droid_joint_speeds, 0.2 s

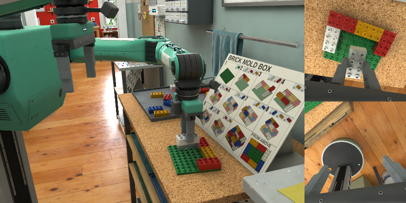R joints 127 58 -93 128 -57 100 -108, 382 -242 306, 0 0 -100, 0 -100 0, 110. L joints 87 8 -87 80 87 -93 97, 607 -58 83, -1 1 -100, 42 -91 -2, 30. Torso joints 544. Base. Camera 649 -786 451, -18 92 -33, 98 18 -5

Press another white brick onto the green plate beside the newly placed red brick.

[-0.05, 0.02, -0.03, 0.05, -0.06, -0.05, 0.01, 0.00, -0.05, -0.37, -0.03, -0.37, -0.05, 0.06, -0.25, 1.00, 0.033, 0.000, 0.000, 0.00]
